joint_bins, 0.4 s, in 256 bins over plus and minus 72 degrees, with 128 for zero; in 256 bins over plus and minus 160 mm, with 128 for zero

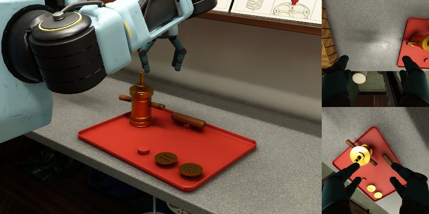R joints 106 9 -105 64 110 -85 92, 551 -27 184, 1 1 -100, 76 -65 0, 67, tips 19 -41 131, 19 42 131, -19 42 131, -19 -42 131. L joints 109 53 -95 96 -78 98 -46, 489 250 234, 0 0 -100, 0 -100 0, 112, tips 19 66 131, 19 -66 131, -19 -66 131, -19 66 131. Torso joints 660. Camera -294 -685 502, 73 57 -38, 62 -79 2

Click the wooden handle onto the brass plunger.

112 134 125 119 119 137 62 154 128 128 128 128 128 128 128 128 128 128 128 128 128 128 128 128 128 128 128 255 128 128 128 128 128 128 128 128 128 128 128 128 128
